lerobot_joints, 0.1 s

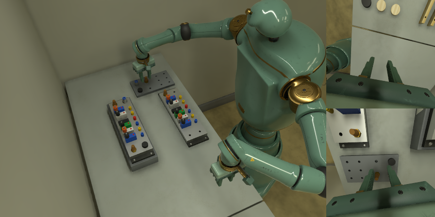R joints 69 48 -53 83 112 -125 -37, 550 -353 903, 0 0 -100, 95 31 0, 36. L joints 78 73 -61 116 132 -125 2, 424 367 982, 0 0 -100, 99 11 0, 36. Torso joints 291. Camera 722 759 1920, -15 -64 -75, -96 28 -5
{"right_j1.pos": 68.8, "right_j2.pos": 47.7, "right_j3.pos": -52.6, "right_j4.pos": 82.8, "right_j5.pos": 112.3, "right_j6.pos": -125.1, "right_j7.pos": -37.5, "right_grip.pos": 33, "left_j1.pos": 78.0, "left_j2.pos": 72.7, "left_j3.pos": -61.2, "left_j4.pos": 115.8, "left_j5.pos": 131.7, "left_j6.pos": -124.8, "left_j7.pos": 1.6, "left_grip.pos": 33, "t1.pos": 291.1}

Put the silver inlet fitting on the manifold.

{"right_j1.pos": 68.3, "right_j2.pos": 46.8, "right_j3.pos": -50.7, "right_j4.pos": 80.5, "right_j5.pos": 110.8, "right_j6.pos": -125.5, "right_j7.pos": -49.0, "right_grip.pos": 33, "left_j1.pos": 78.0, "left_j2.pos": 72.7, "left_j3.pos": -61.2, "left_j4.pos": 115.8, "left_j5.pos": 131.7, "left_j6.pos": -124.8, "left_j7.pos": 1.6, "left_grip.pos": 33, "t1.pos": 291.1}
